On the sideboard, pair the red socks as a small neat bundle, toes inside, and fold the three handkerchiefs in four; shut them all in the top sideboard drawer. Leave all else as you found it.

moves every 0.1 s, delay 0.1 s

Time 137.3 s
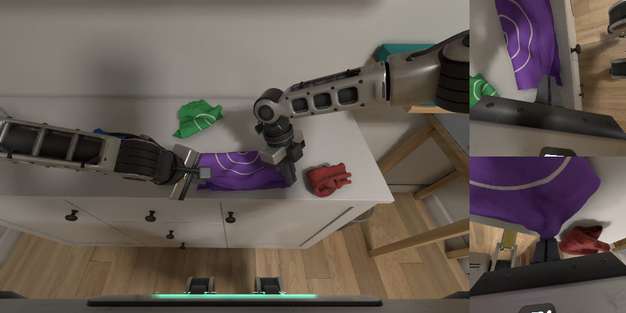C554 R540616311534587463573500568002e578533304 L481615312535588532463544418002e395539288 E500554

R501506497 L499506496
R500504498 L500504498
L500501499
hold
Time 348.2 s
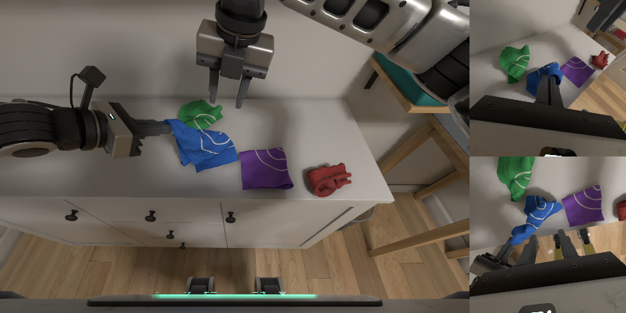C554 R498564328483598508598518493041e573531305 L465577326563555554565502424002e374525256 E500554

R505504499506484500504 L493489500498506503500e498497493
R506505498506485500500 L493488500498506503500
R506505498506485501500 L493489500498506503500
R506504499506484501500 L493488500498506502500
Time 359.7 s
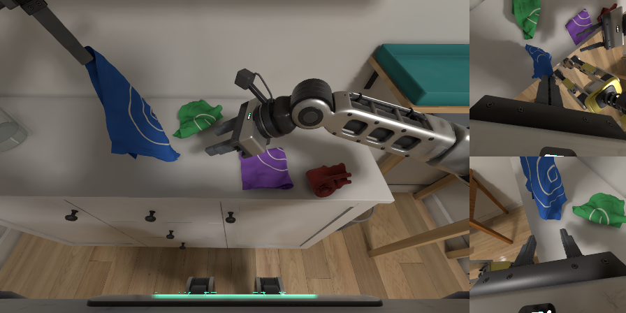C554 R489583319422561517522501597049e599558285 L441542328530595499565479427002e385502269 E500554

R500499498500503501500 L500499500495483500500
R500500498500503501500 L500500500494483500500
R500500499 L500500500494483500500
R500499498500502500500 L500500500495483500500
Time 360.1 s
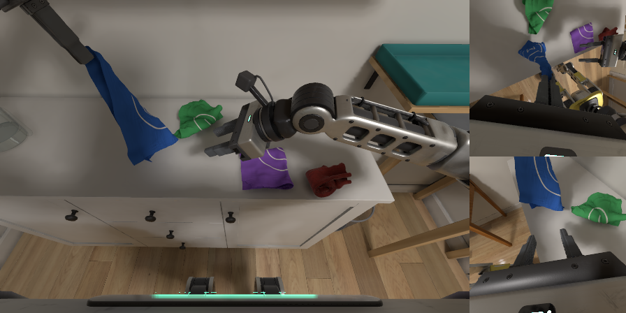C554 R489583318423560521526500597049e599559285 L441542328530595499582474448002e385501269 E500554

R500499498500503500500 L500500500495482500500
R500500498500503501500 L500500500494482500500e501495498
R500499498500503501500 L500500500494483500500
R500499498 L500499500495483500500
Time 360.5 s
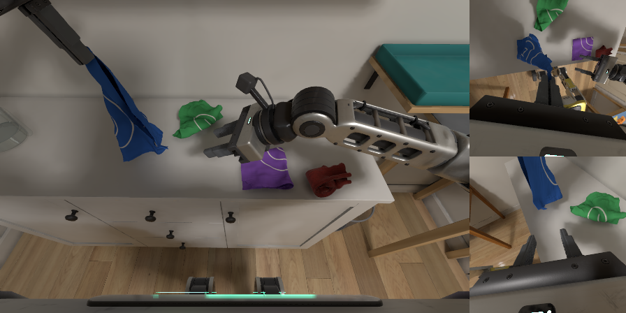C554 R489583317423559524530501595049e600560284 L441542328530595499592471474002e385500268 E500554

R500499498500502500500 L500500500495483500500
R500499498501503500500 L500500500495483500500
R500500498501503501500 L500500500494483500500
R499500498500502501500 L500500500494482500500
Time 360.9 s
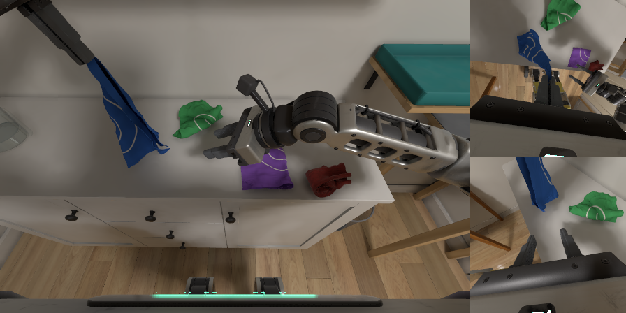C554 R489582317424559527534500594049e600561283 L441541328530595500595470500002e386499268 E500554

R498500499500502500500 L500500500494482500500e501495498
R497500499 L500500500495483500500
R497500498500501500500 L500500500495483500500
R497500498500502500500 L500500500495483500500
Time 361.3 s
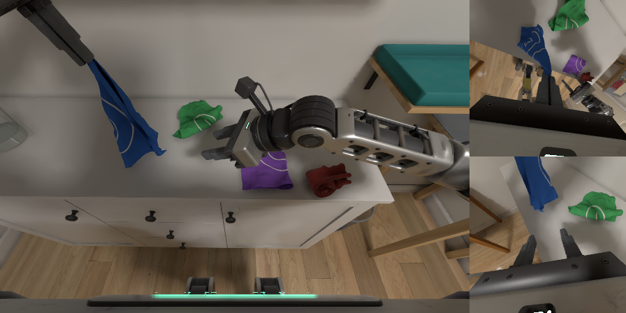C554 R488583316424559529536500593049e599563283 L441542328530595500592471527002e386497268 E500554

R497500499 L500500500494483500500
R497500499500501501500 L500500500494483500500
R498500499500502501500 L500500500495483500500
R498500499 L500500500495483500500e499503500
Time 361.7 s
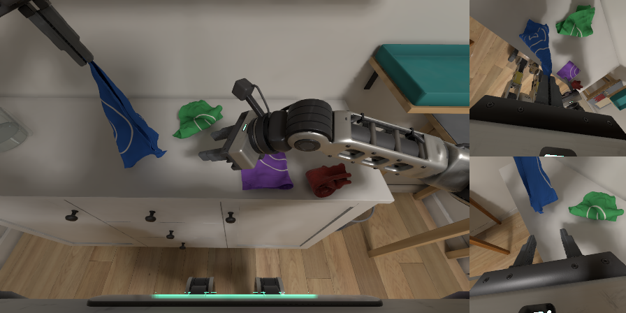C554 R487583315425558531538500593049e597564283 L441542328530595499582474552002e386497267 E500554

R497500498500501500497e497500503 L500500500495482500500
R497500499500501500497 L500500500494482500500e499503501
R497499499500502500500 L500499500494483500500
R497500499500502500500 L500500500494483500500
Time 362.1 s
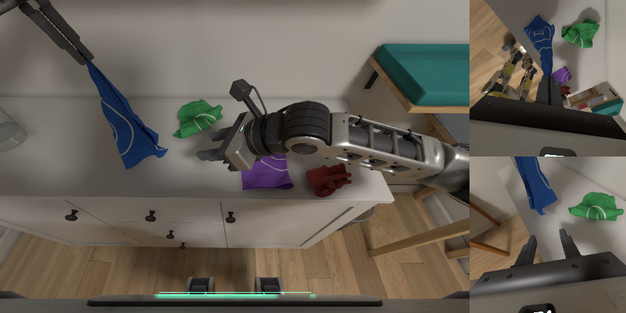C554 R486582315425558532540500592046e597565283 L442542328530595499565480573002e386497267 E500554

R497500499 L500500500495483500500
R498500499500501500500 L500500500495483500500
R498500498500502500500 L500500500495482500500
R497500498500502501500 L500500500494482500500
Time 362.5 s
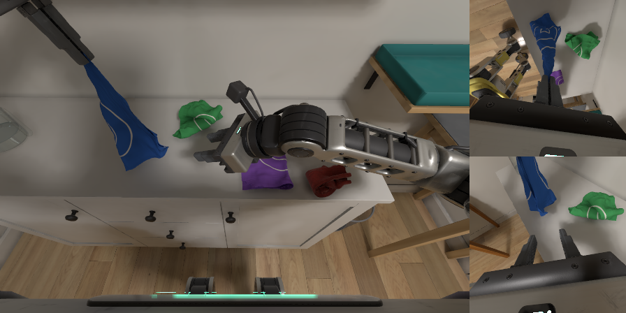C554 R485583314426558534542500591046e595566284 L441542328530595500545486588002e386497267 E500554

L500500500495484500500
R499500500500501500500 L500500500497490500500
hold
hold
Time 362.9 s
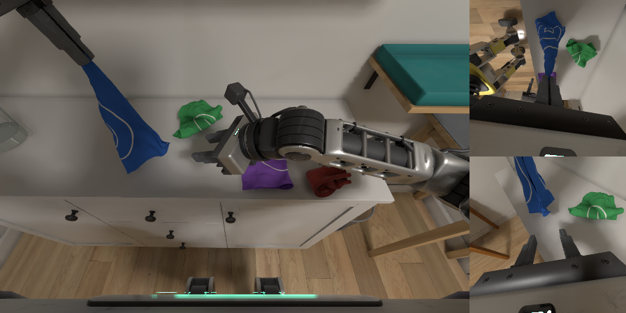C554 R484582314426558536544501590046e594567283 L441542328530595500527492596002e386496267 E500554

hold
hold
hold
hold
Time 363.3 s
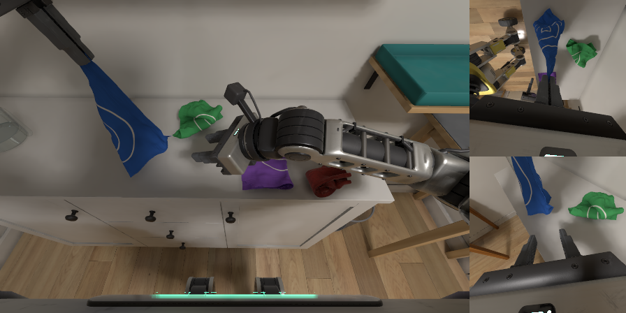C554 R484582314426558536544501590046e594567283 L441542328530595500527492596002e386496267 E500554

hold
hold
hold
hold
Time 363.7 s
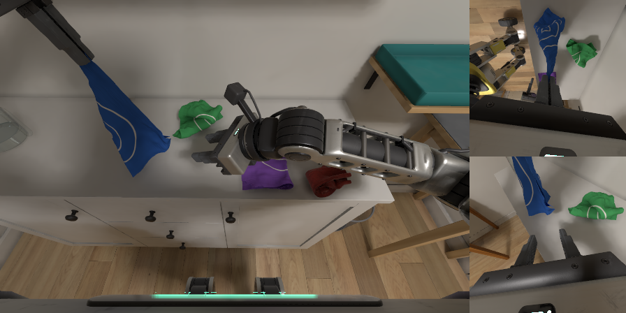C554 R484582314426558536544501590046e594567283 L441542328530595500527492596002e386496267 E500554

hold
hold
hold
hold
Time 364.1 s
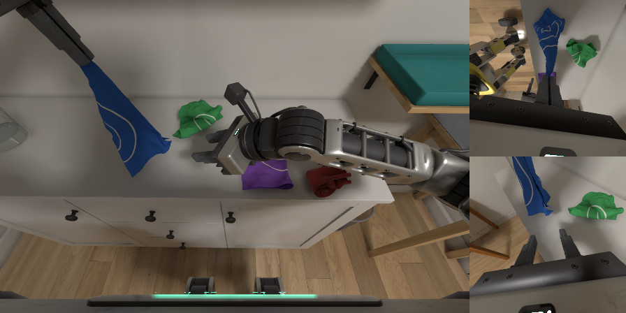C554 R484582314426558536544501590046e594567283 L441542328530595500527492596002e386496267 E500554

hold
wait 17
R499501501500496500500 L500500500501505500500
R498503502500492501500 L500500500503511500500
R498503504500490501500 L500500500504514500500
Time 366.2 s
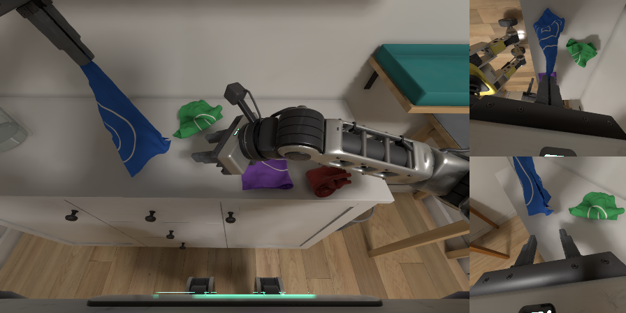C554 R484583314426558534542501591046e594567284 L441542328530595499530491595002e386497267 E500554

R498502503500490501497 L500500500505514500500
R498502503500490501500 L500500500505513500500
R499503503500490501500 L500500500504513500500
R499503504500490501500 L500500500504514500500
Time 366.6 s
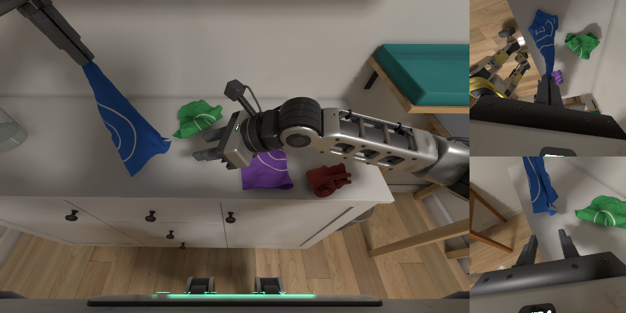C554 R483584316421556523528501596043e596562285 L442542328530595500548485586002e386498268 E500554

R498503504500490501500 L500500500504514500500
R498502503501490501500 L500500500504514500500
R498502503501490501500 L499500500504514500500
R498502503500490501500 L500500500505514500500
